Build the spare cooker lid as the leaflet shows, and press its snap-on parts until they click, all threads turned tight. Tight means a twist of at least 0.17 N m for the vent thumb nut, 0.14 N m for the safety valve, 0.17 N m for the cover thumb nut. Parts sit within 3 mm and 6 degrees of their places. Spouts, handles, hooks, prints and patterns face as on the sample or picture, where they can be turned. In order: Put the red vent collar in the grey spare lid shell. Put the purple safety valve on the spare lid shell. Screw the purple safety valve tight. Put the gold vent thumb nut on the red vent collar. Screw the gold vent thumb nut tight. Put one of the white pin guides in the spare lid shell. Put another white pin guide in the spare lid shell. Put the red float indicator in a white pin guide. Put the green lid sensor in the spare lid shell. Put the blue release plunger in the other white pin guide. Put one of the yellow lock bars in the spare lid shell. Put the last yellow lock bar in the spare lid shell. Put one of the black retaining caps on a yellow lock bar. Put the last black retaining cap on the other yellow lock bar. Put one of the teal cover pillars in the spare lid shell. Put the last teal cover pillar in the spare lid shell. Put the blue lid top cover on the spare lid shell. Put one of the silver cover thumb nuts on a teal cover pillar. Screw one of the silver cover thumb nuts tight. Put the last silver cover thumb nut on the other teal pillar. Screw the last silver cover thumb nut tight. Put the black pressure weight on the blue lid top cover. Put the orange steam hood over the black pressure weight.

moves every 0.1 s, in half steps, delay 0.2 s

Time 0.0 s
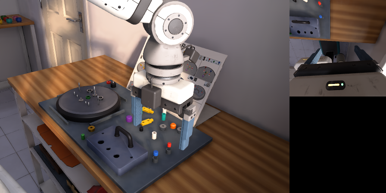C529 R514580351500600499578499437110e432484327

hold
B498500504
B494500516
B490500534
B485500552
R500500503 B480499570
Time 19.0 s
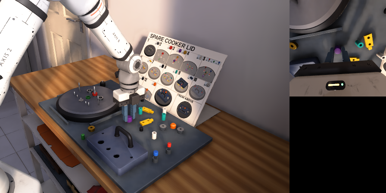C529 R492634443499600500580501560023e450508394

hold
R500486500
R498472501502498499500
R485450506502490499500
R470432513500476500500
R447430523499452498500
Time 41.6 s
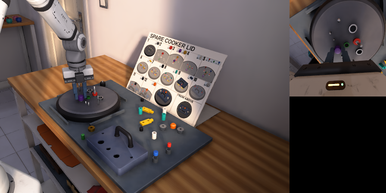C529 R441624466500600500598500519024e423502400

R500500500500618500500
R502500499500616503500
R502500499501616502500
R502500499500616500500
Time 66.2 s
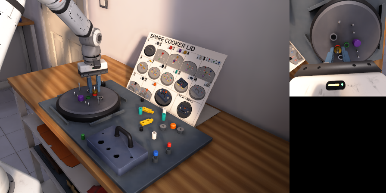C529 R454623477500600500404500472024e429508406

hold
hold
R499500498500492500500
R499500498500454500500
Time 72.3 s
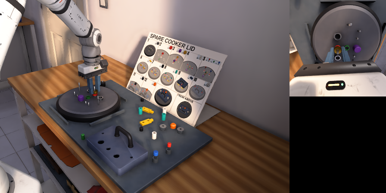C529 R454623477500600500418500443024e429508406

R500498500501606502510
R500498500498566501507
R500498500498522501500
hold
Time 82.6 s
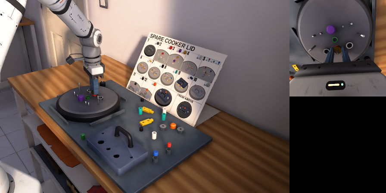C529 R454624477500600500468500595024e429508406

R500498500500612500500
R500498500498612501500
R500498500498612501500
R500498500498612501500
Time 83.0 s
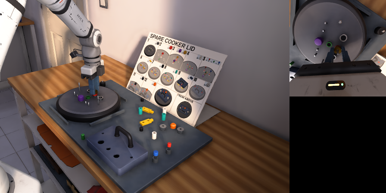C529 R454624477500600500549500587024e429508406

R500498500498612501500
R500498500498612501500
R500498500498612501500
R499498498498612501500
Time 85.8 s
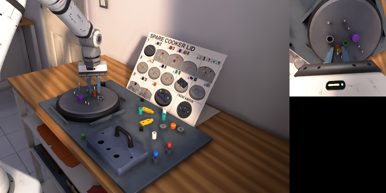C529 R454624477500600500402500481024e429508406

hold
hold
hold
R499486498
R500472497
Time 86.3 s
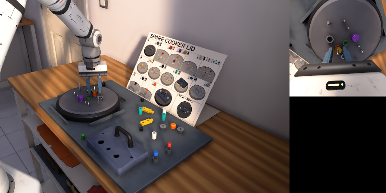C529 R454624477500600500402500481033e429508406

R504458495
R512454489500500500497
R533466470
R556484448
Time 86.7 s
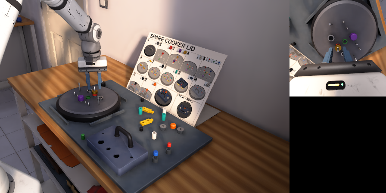C529 R455616475500600500402500481033e429505402

R574498429
R584502419500498500500
R589506415
R589510415
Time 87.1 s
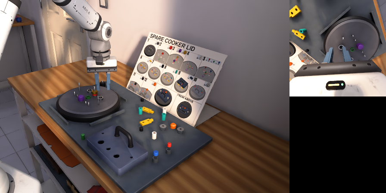C529 R470614461500600500402500481030e434501394

R589512415500498500500
R589514415
R589516415499498498500
R587518417
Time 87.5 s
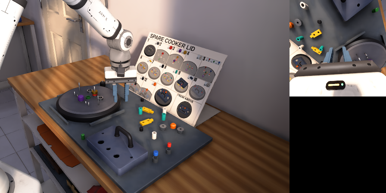C529 R489617443499600501402499480030e443500386

R585520421
R581522424
R567522437
R551522451
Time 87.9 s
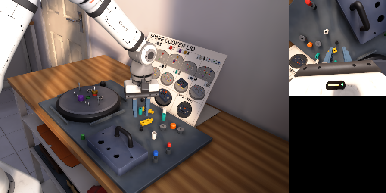C529 R508621425500600500402500479030e453502380

R530522473
R512518489
R503510498
hold
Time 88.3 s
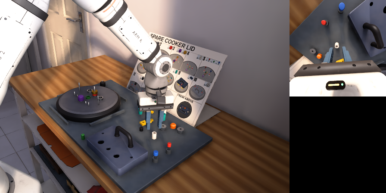C529 R515626418500600500402500479030e458505378

R500500500
hold
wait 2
R500508500500498500500
R502516499
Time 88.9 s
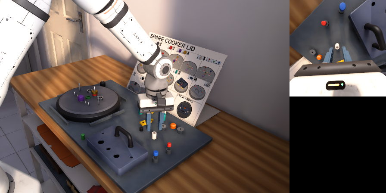C529 R515626418500600500402500479030e458505379

R503524500
R503526500
R500522500
R500514500
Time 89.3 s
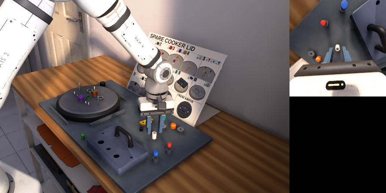C529 R516631418500600500402500478030e461507380

hold
R500502500
R500500500500500500471
hold
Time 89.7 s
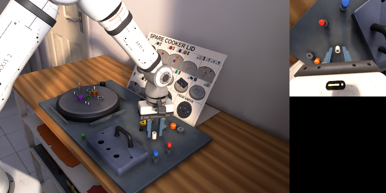C529 R516633418500600500402500478030e462508381

hold
hold
hold
hold
hold
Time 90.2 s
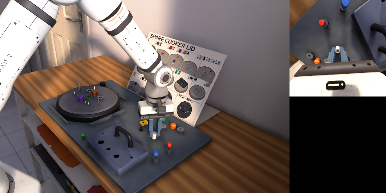C529 R516633418500600500402500478015e462508381

hold
R497486502
R490472507
R469460526
R446454548
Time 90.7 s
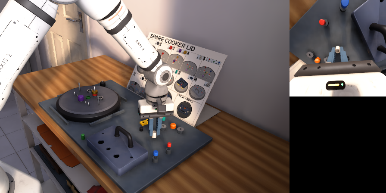C529 R515630419500600500402500478014e460506380

R426454568
R415456577
R410462583
R407468585501498502500
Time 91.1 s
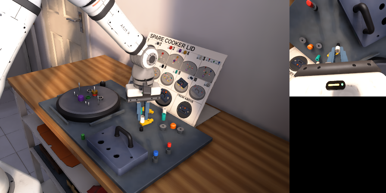C529 R500620432501600500402500478014e448501383

R408476587
R407480585
R407488585
R410496583
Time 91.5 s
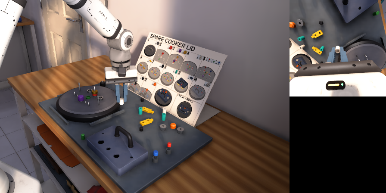C529 R480615451500600500403500477014e438500389

R423508573
R439518556
R463524533501498502500
R482524516
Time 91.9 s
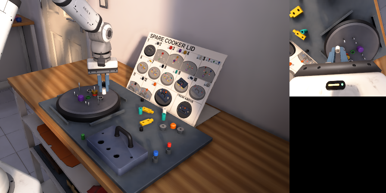C529 R463616467500600500403500477014e432503397

R495518506500500500500
R498512501
hold
hold
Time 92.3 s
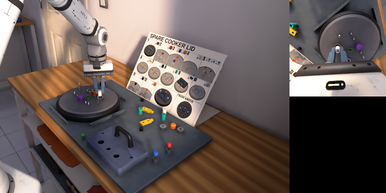C529 R460620469500600500403500477014e432505400

hold
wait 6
R502504499
R502510499
R500510500
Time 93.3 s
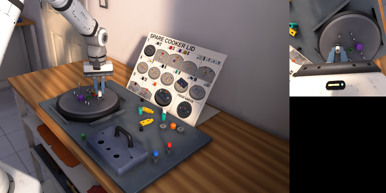C529 R460620469500600500403500477014e432505401

R500508500
R500506500
R500506500
R500504500
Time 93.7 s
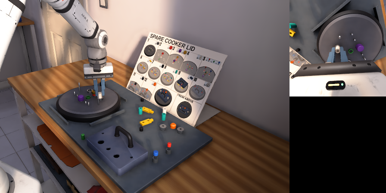C529 R461623469500600500403500477014e432505401

hold
hold
R500506500
R500512500
R500514500
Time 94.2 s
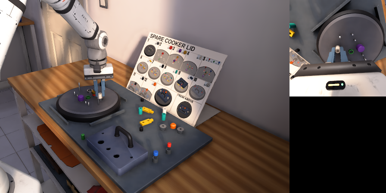C529 R461623469500600500403500477014e432506402

R500516500
R500522500
R500528500
hold
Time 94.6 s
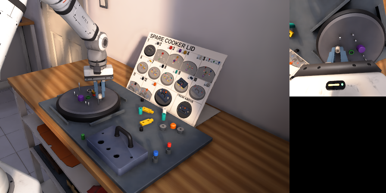C529 R461624469500600500403500477014e433506403

hold
R500518500
R500510500
R500504500
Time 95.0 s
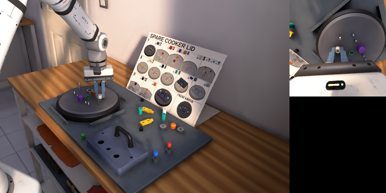C529 R461625469500600501403500477014e433507403

R500498500
R500496500
hold
hold
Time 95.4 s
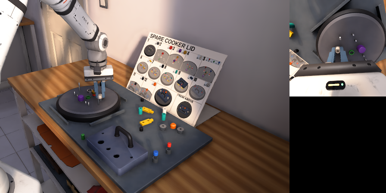C529 R461625469500600500403500477014e433506402

R500496500500500500510
R500496500500500500509
hold
hold
hold
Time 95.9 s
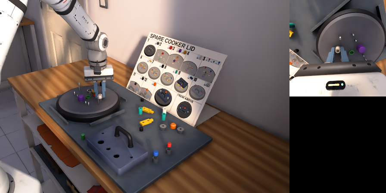C529 R461624469500600500403500477023e433506402

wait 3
R500488500
R506476498500500500506
R528472494500496500500
R557478489500490500500
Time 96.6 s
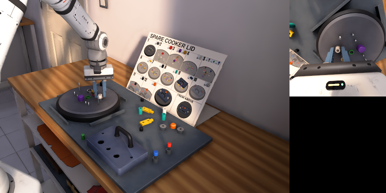C529 R461622469500600500403500477023e432505401

R588486487500482500500
R608492484500476500500
R618498481500472500500
R621504481500468500500
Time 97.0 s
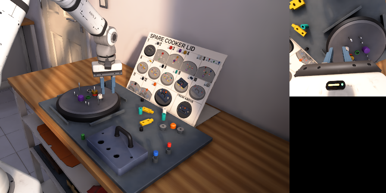C529 R475618467500600500406500467029e440507399

R621508481500468500500
R621510481500468497500
R618512481500472497500
R610516482500476500500
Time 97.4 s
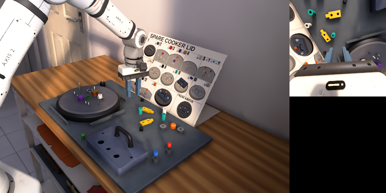C529 R502619462499600500416499446029e454514399

R592520486500482500500
R570522490500490497500
R540520493500496497500
R516518498
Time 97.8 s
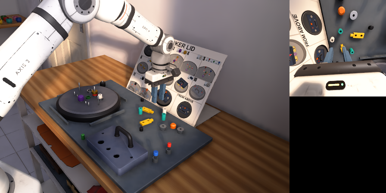C529 R524623459499600500426499433029e465524400

R503510500
hold
hold
R500500500
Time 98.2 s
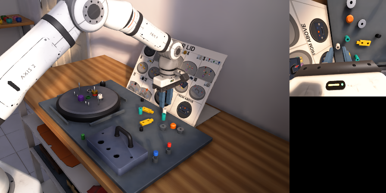C529 R528626458500600500426500433029e467526400

hold
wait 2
R500508500
R500516500
R498524501
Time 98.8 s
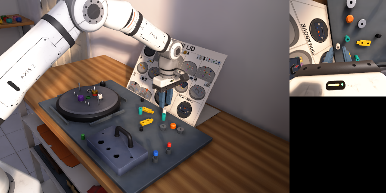C529 R528626458500600500426500433029e467526400

R498526501
R500522500
R499514498
R499506498
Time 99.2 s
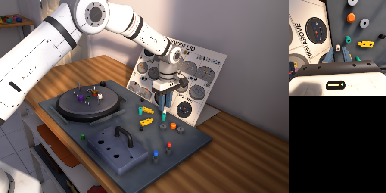C529 R527632458500600500426500433029e468529402

hold
R500500500500500500471
hold
hold
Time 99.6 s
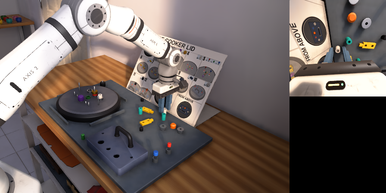C529 R527633458500600500426500433029e468529402

hold
hold
hold
hold
